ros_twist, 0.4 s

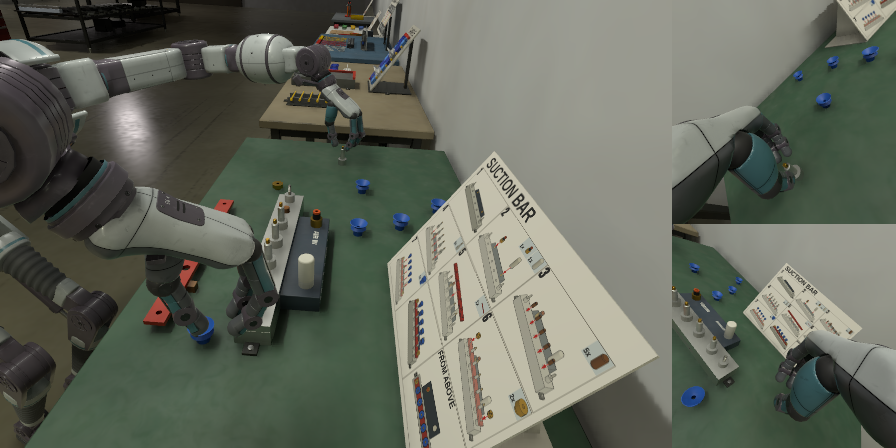R 868 -207 184, 0 0 -100, 81 59 0, 18, tips 21 39 153, 34 77 154, 9 77 154. L 742 632 72, -1 0 -100, -100 8 1, 24, tips 22 -36 153, 34 -81 154, 9 -80 154. Base. Camera 1069 -444 497, -25 80 -54, 94 33 5

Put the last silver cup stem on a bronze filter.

right_twist: {linear: {x: 0.000, y: 0.000, z: 0.000}, angular: {x: 0.00, y: 0.00, z: 0.00}}
right_gripper: {position: 0.018}
right_thumb: {thumb_x: 0.000, thumb_y: 0.000, thumb_z: 0.000}
right_index: {index_x: 0.000, index_y: 0.000, index_z: 0.000}
right_middle: {middle_x: 0.000, middle_y: 0.000, middle_z: 0.000}
left_twist: {linear: {x: 0.002, y: 0.001, z: -0.054}, angular: {x: 0.00, y: 0.00, z: 0.00}}
left_gripper: {position: 0.012}
left_thumb: {thumb_x: 0.000, thumb_y: -0.007, thumb_z: 0.000}
left_index: {index_x: 0.000, index_y: 0.010, index_z: 0.000}
left_middle: {middle_x: 0.000, middle_y: 0.012, middle_z: 0.000}
cmd_vel: {linear: {x: 0.000, y: 0.000}, angular: {z: 0.000}}
